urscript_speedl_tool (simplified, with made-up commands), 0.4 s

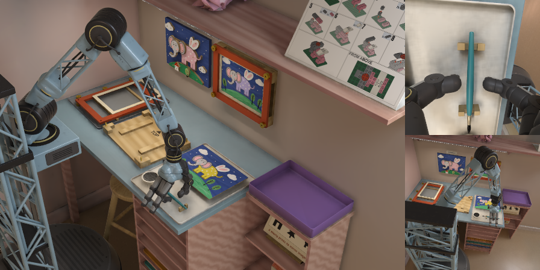R -107 1455 1617, -1 99 -16, -78 -10 -62, 31, tips 0 -29 158, 30 124 157, 0 25 160, -30 122 159. Base. Camera 1482, 0 58 82, 100 0 0

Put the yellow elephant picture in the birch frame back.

speedl(in_tool([0.002, 0.002, -0.017, 0.00, 0.00, 0.00]), a=5)
rq_move(204)
set_thumb([0.000, 0.000, 0.000])
set_index([0.000, 0.000, 0.000])
set_middle([0.000, 0.000, 0.000])
set_ring([0.000, 0.000, 0.000])
set_base([0.000, 0.000, 0.000])
